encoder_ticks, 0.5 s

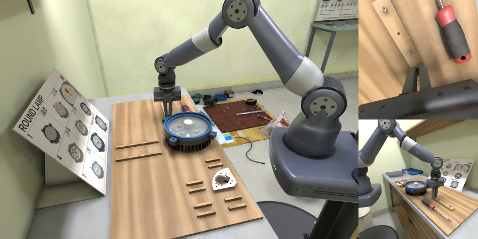R joints 18 54 68 0 58 -120, 582 -166 31, 0 0 -100, -98 -21 0, 8. Torso joints 501. Camera 384 696 545, 15 -84 -52, -99 -16 -2
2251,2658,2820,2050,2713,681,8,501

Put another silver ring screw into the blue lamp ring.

2249,2638,2817,2050,2737,682,0,501
